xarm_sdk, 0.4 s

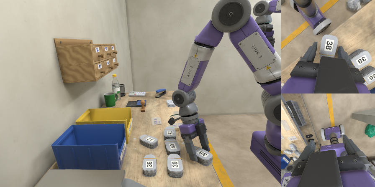R 427 44 1215, 0 0 -100, 0 -100 0, 94. L 66 413 905, -25 -23 -94, -67 74 0, 71. Camera -478 563 1320, 95 11 -29, 9 -99 -7
right.set_servo_cartesian([427.2, 44.4, 1214.7, -180.0, 0.0, 0.0])
right.set_gripper_position(850)
left.set_servo_cartesian([66.1, 412.7, 904.7, -179.9, -20.1, -137.6])
left.set_gripper_position(642)

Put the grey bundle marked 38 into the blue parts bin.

right.set_servo_cartesian([427.1, 44.3, 1214.6, -180.0, 0.0, 0.0])
left.set_servo_cartesian([66.1, 412.7, 904.6, -180.0, -20.0, -137.6])
left.set_gripper_position(398)
